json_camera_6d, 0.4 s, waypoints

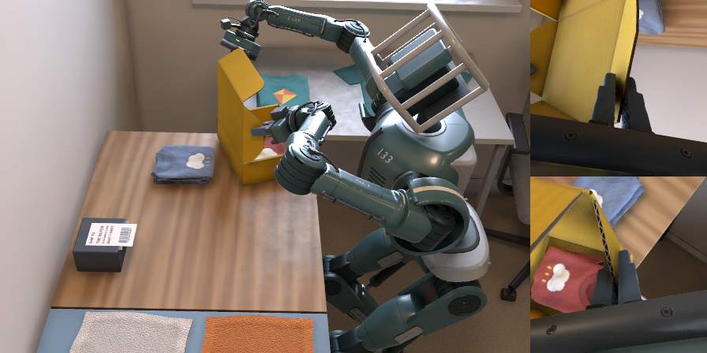R -113 -300 1861, -43 89 17, -74 -45 49, 3. L -20 -123 1656, -75 10 65, -50 56 -66, 9. Base. Camera 1220, 3 -75 -66
{"right": {"position": [-0.113, -0.300, 1.861], "rotation": [-0.512, -0.086, -0.855, -0.743, -0.455, 0.491], "gripper": 0.003}, "left": {"position": [-0.020, -0.123, 1.656], "rotation": [0.432, 0.820, 0.376, -0.499, 0.565, -0.657], "gripper": 0.009}, "base": [0.000, 0.000, 0.000]}

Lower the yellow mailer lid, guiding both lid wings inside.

{"right": {"position": [-0.101, -0.288, 1.849], "rotation": [-0.633, -0.177, -0.754, -0.576, -0.543, 0.611], "gripper": 0.003}, "left": {"position": [-0.026, -0.119, 1.651], "rotation": [0.473, 0.762, 0.442, -0.332, 0.619, -0.712], "gripper": 0.006}, "base": [0.000, 0.000, 0.000]}
